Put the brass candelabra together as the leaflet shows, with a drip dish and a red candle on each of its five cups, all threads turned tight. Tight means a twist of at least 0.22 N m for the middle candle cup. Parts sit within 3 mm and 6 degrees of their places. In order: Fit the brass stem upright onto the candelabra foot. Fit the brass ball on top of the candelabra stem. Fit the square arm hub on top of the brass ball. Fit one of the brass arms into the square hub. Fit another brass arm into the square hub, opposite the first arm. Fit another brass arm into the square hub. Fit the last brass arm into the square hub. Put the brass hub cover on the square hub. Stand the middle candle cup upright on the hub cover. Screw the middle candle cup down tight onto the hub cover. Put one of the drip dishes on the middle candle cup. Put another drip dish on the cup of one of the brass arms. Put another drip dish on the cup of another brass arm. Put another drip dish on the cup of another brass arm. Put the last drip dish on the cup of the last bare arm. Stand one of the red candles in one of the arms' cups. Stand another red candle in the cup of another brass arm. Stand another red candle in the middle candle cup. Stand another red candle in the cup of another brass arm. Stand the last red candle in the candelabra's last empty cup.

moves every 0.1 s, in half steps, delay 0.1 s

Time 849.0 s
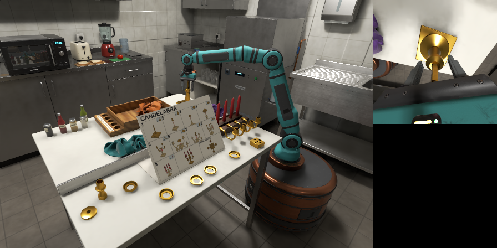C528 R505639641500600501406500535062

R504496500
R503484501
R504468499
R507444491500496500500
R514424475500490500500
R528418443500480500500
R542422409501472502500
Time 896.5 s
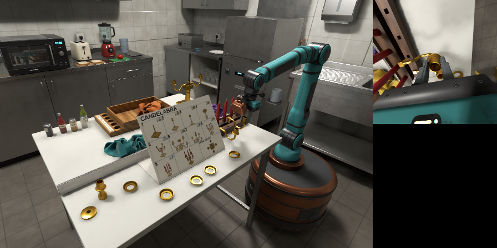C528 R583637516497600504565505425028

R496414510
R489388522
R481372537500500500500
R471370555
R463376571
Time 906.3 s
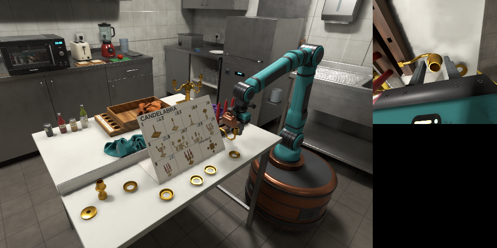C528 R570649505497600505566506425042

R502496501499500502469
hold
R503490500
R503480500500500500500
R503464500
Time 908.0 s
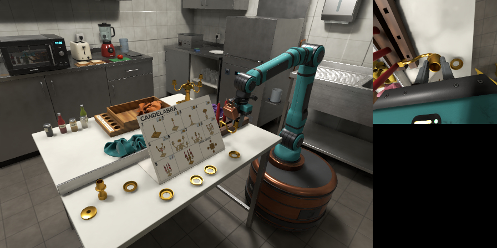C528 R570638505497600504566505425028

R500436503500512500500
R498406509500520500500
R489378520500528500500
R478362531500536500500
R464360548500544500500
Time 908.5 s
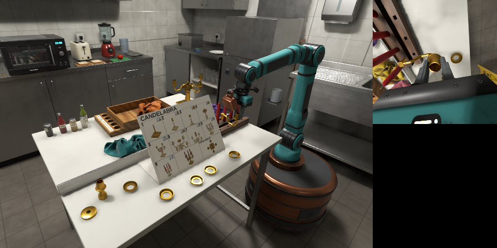C528 R569624506498600504558505418028

R451368566500550500500
R437384584500556500500
R427402597502560501500
R416426608502566501500
R410444616502568500500
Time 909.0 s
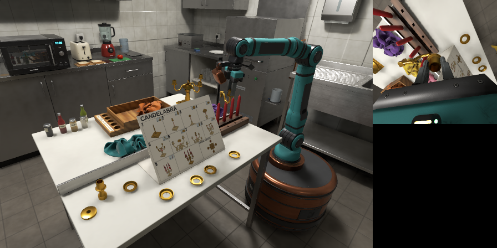C528 R558598520500600504524504403028

R407462622500572500500
R405476624500574500500
R406484626500578502500
R407490630500580502500
R410490633501580502500
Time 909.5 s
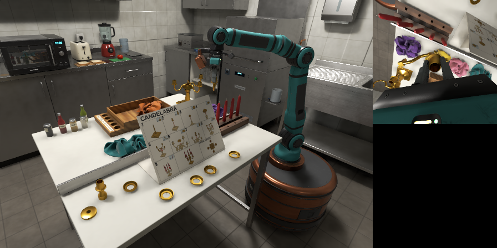C528 R538590545502600503472503404028

R414490635501582502500
R417490636501582502500
R422490639501584502500
R425490641501584501500
R428492645502584501500
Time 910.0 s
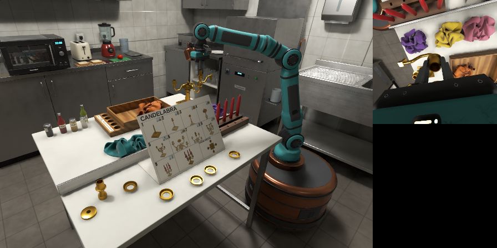C528 R520588573502600501422502437028

R432490646502582501500
R436490647500580500500
R441490649500578500500
R446492650500576500500
R450492652502574500500
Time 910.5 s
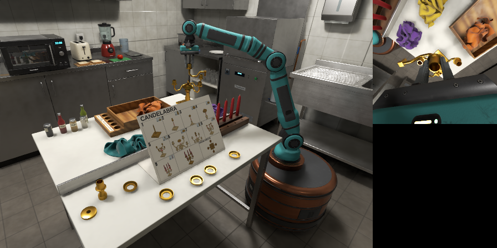C528 R505586603502600499400502492028

R453494654502572502500
R455500654502568502500
R456508653502564501500
R459522649502558499500
R460540643500554500500
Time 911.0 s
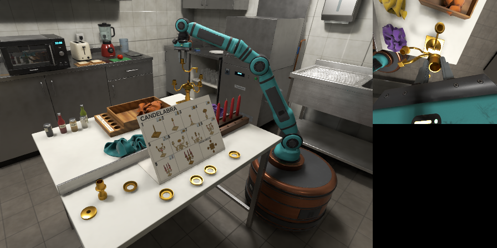C528 R494586636501600499410501543028

R465564630500548500500
R472584610500544500500
R482598579503536500500
R488598549501528501500
R496580524501518501500
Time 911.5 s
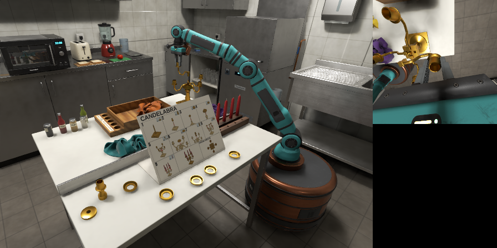C528 R486600662501600499430501572028

R500556508
R503528503
hold
R503500500
hold
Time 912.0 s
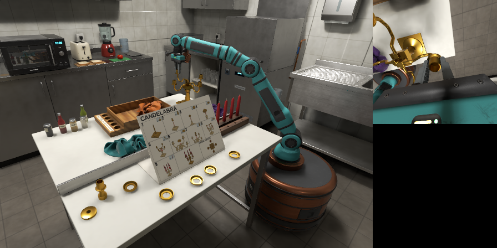C528 R485612665500600500436500577028

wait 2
R506496499
R507496498503500503500
R507498498503500505500
R505502497
R504506498
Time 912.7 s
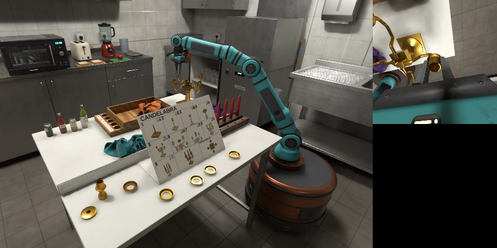C528 R486613664499600501436499577028

R503508500
R503508500
R503508500
R503508500
R503508500
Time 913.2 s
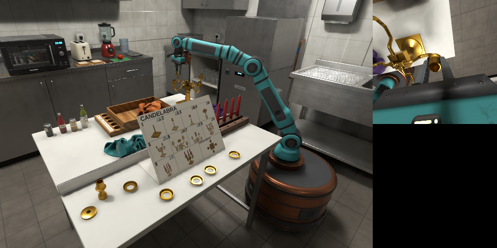C528 R486615664498600501436498577028

R502508501
R502510501
R503510500
R504510501
R504506501
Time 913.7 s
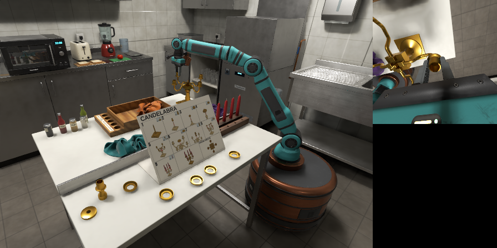C528 R486618664498600501436498577028

hold
hold
hold
R503496500500500500500
hold
hold
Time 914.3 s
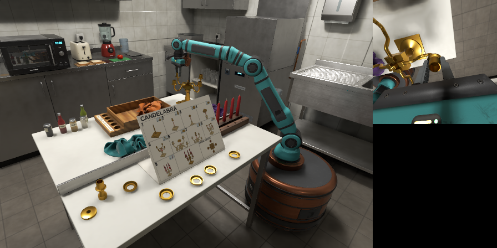C528 R486619664499600501436499577028

R503496500502500501500
hold
hold
R503498500500500500518
hold
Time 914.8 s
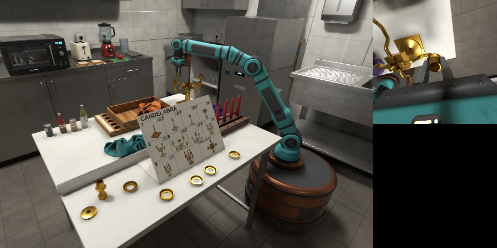C528 R486619664498600501436498577028

R503498500502500501500
hold
hold
R503490500
R503480500
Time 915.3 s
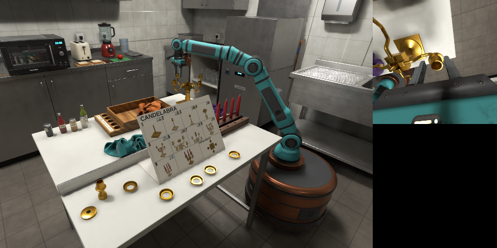C528 R486619664498600502436497577046

R503458500
R504436501
R504420501
R504414501
R503426500
